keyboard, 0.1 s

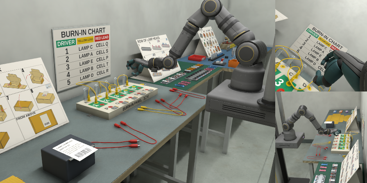R -33 346 1337, -67 73 13, -64 -65 41, 11, tips 14 23 91, 14 57 91, 6 36 62. Base. Camera 499, 1 32 95, 100 -2 0

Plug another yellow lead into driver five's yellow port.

> d6 f1 s8 k3 e2
